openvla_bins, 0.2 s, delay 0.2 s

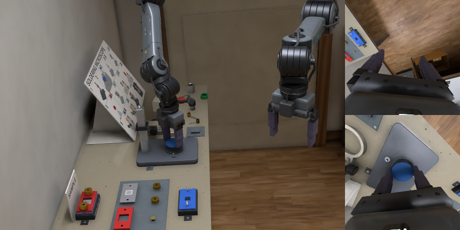R 2 91 1800, 10 87 49, 67 31 -68, 56. L 309 52 1291, 10 86 49, 79 23 -56, 94. Base. Camera 1027, -10 -86 -49

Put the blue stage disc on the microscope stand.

128 130 129 128 128 128 125 128 128 128 128 128 128 255 128 128 128
